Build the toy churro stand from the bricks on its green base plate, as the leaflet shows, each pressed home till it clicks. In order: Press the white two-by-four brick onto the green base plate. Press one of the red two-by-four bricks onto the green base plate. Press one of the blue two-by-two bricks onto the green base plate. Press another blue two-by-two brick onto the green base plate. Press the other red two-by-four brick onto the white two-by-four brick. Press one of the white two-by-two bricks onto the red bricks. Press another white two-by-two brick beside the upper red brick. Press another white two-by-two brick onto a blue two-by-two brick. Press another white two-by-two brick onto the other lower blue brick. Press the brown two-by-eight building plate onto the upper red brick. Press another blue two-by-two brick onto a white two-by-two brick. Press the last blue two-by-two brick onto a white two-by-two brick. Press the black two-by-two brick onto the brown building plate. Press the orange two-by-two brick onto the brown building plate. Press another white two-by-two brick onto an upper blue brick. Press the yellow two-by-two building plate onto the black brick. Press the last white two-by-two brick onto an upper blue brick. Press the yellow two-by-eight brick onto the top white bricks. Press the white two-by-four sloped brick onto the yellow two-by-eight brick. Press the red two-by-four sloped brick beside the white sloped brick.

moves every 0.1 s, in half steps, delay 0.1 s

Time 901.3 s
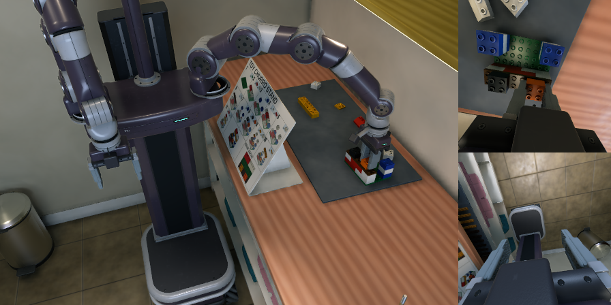C541 R415692443500600500404500473094e396576477 L598726487500600500534500406030e545628504

hold
hold
L496498500
L496500500
L496502500
L498504502
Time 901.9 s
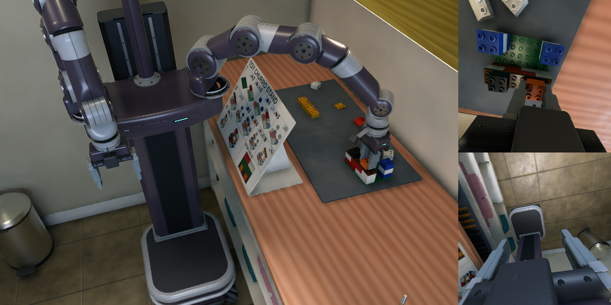C541 R415692443500600500404500473094e396576477 L598726487500600500534500406030e545628504

L498508502
L498514502
L496516502
L496520502
L496518502
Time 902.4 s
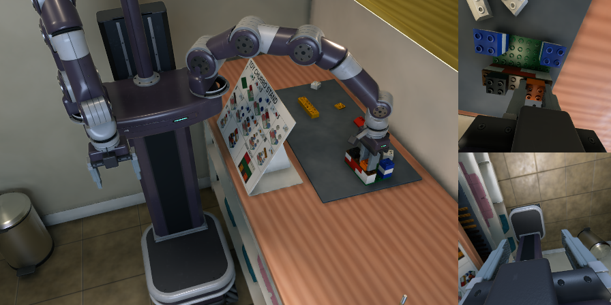C541 R415692444500600500404500473094e396576476 L598728487500600500534500406030e545629504

L496516502
L496508502
L496500502
L496498502
hold
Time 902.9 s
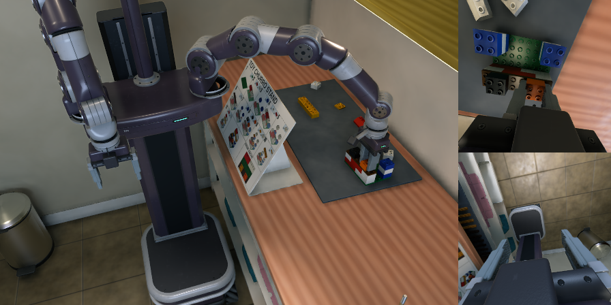C541 R415692443500600500404500473094e396576476 L598728487500600501534500406030e545629503

hold
L492496502
L488496502
L482496501
L474496501
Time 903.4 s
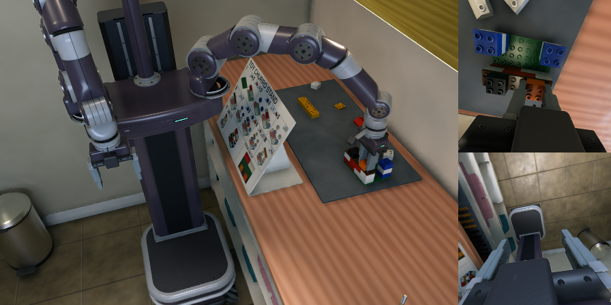C541 R415692443500600500404500473094e396576477 L597728487500600500534500406030e545628504

L468496501
L470498503
L478498503
L484498501
L490498500
